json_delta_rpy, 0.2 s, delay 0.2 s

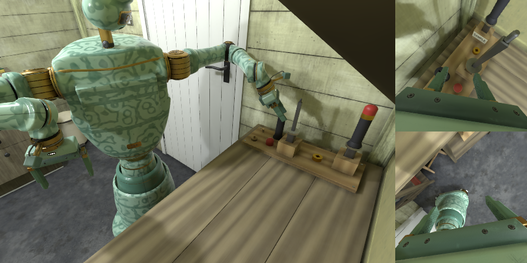R 359 -203 929, 0 0 -100, 0 -100 0, 110. L 357 592 946, 41 46 -79, 74 -67 0, 59. Base. Camera 911 -8 1354, -78 31 -54, 39 92 -4

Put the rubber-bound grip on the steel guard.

{"left": {"position": {"x": -9.3, "y": 9.3, "z": -9.6}, "rotation": {"roll": -2.8, "pitch": 2.9, "yaw": -3.3}, "grip": 0.51}}
